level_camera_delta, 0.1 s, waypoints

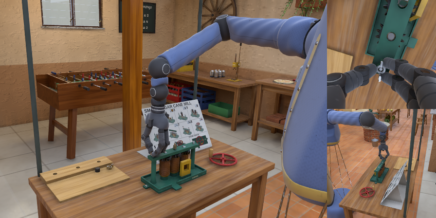R -22 517 1176, -5 100 0, 80 4 -60, 7, tips 0 -20 176, 15 11 177, -15 9 178. Base. Camera 685, 1 27 96, 100 -3 0

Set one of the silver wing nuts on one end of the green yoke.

R498500500500566500493t500505498i500497499m500496499 B500500500
